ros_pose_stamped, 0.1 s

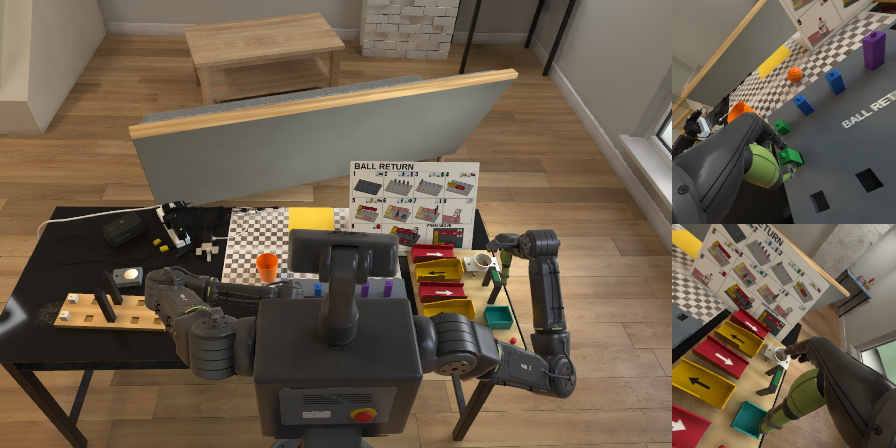R 403 -473 222, -2 0 -100, 100 1 -2, 96, tips 15 -12 123, 21 106 124, 4 106 125, -13 107 122, -28 104 102. L 375 80 55, -1 1 -100, -100 -3 1, 7, tips 15 -30 124, 16 -60 125, 7 -45 63, -10 -42 56, -22 -42 51. Base. Camera -448 56 1247, 70 -6 -71, -4 -100 5
right_pose: {position: {x: 0.4033, y: -0.4731, z: 0.2219}, orientation: {x: -0.704, y: -0.710, z: 0.005, w: 0.008}}
right_gripper: {position: 0.0960}
right_thumb: {thumb_x: 0.0150, thumb_y: -0.0121, thumb_z: 0.1230}
right_index: {index_x: 0.0211, index_y: 0.1057, index_z: 0.1242}
right_middle: {middle_x: 0.0040, middle_y: 0.1064, middle_z: 0.1253}
right_ring: {ring_x: -0.0125, ring_y: 0.1068, ring_z: 0.1216}
right_little: {little_x: -0.0282, little_y: 0.1044, little_z: 0.1022}
left_pose: {position: {x: 0.3746, y: 0.0801, z: 0.0554}, orientation: {x: 0.716, y: -0.698, z: -0.005, w: 0.000}}
left_gripper: {position: 0.0074}
left_thumb: {thumb_x: 0.0151, thumb_y: -0.0301, thumb_z: 0.1241}
left_index: {index_x: 0.0158, index_y: -0.0598, index_z: 0.1253}
left_middle: {middle_x: 0.0067, middle_y: -0.0453, middle_z: 0.0629}
left_ring: {ring_x: -0.0104, ring_y: -0.0423, ring_z: 0.0558}
left_little: {little_x: -0.0221, little_y: -0.0423, little_z: 0.0506}
base: {forward: 0.0000, left: 0.0000, turn_left: 0.000}

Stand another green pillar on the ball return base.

right_pose: {position: {x: 0.4032, y: -0.4731, z: 0.2220}, orientation: {x: -0.704, y: -0.710, z: 0.005, w: 0.007}}
right_thumb: {thumb_x: 0.0149, thumb_y: -0.0120, thumb_z: 0.1231}
right_index: {index_x: 0.0211, index_y: 0.1056, index_z: 0.1243}
right_middle: {middle_x: 0.0039, middle_y: 0.1063, middle_z: 0.1253}
right_ring: {ring_x: -0.0126, ring_y: 0.1067, ring_z: 0.1216}
right_little: {little_x: -0.0282, little_y: 0.1043, little_z: 0.1022}
left_pose: {position: {x: 0.3744, y: 0.0803, z: 0.0516}, orientation: {x: 0.716, y: -0.698, z: -0.004, w: 0.000}}
left_gripper: {position: 0.0000}
left_thumb: {thumb_x: 0.0161, thumb_y: -0.0449, thumb_z: 0.1195}
left_index: {index_x: 0.0180, index_y: -0.0460, index_z: 0.1205}
left_middle: {middle_x: 0.0067, middle_y: -0.0454, middle_z: 0.0630}
left_ring: {ring_x: -0.0106, ring_y: -0.0425, ring_z: 0.0557}
left_little: {little_x: -0.0217, little_y: -0.0423, little_z: 0.0504}
base: {forward: 0.0001, left: 0.0001, turn_left: 0.000}
